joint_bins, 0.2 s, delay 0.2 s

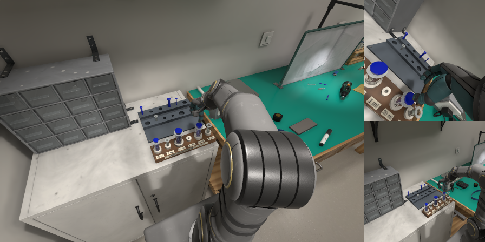R joints 23 -5 -5 121 29 33 -47, 436 -131 120, 0 0 -100, 100 -1 0, 35, tips 13 15 104, 20 63 105, 5 63 105. Torso joints 537. Base. Head -24 46. Camera 13 126 602, 63 -28 -72, -41 -91 0

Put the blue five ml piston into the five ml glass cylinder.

120 153 133 99 115 127 150 85 128 129 128 128 127 128 128 126 128 128 128 128 128 128 128
